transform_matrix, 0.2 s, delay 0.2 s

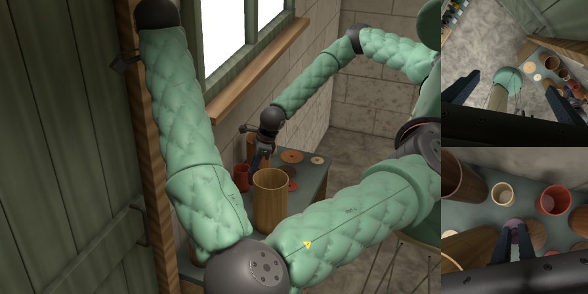R 663 -139 175, 26 16 -95, 53 -85 0, 13. L 565 459 717, 0 0 -100, 58 -81 0, 110. Camera 23 1156 1220, 43 -71 -55, -87 -49 -4
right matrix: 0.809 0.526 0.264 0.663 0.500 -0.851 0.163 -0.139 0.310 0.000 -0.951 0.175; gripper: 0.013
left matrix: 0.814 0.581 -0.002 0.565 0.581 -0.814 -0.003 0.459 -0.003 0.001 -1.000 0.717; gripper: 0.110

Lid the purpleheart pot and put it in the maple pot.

right matrix: 0.743 0.622 0.247 0.715 0.591 -0.783 0.192 -0.089 0.313 0.003 -0.950 0.167; gripper: 0.000
left matrix: 0.814 0.581 -0.001 0.565 0.581 -0.814 -0.003 0.459 -0.003 0.002 -1.000 0.717
